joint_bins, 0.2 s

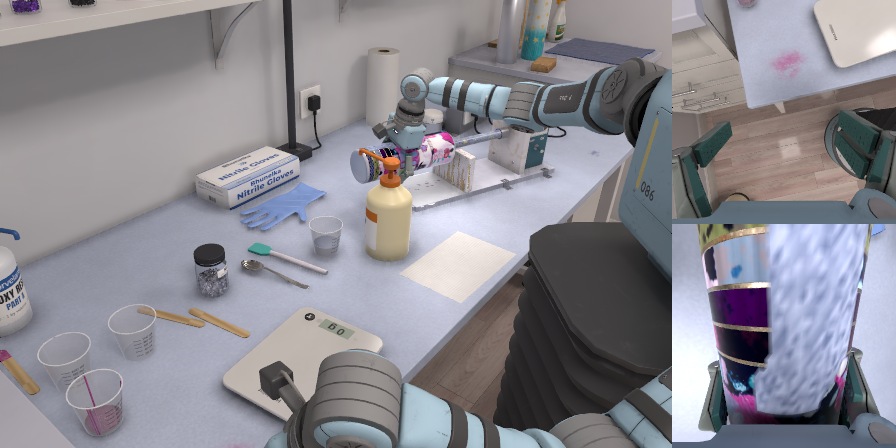R joints 19 65 58 -123 82 -58, 336 -648 866, 17 -13 -98, 46 -86 20, 69. L joints 46 14 78 33 -107 133, 533 225 925, 29 -33 -90, -80 -60 -4, 120. Torso joints 327. Camera 485 596 1455, -1 -86 -50, -100 1 0

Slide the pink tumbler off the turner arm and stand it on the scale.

154 109 117 101 134 126 126 128 128 128 128 128 128 255 128
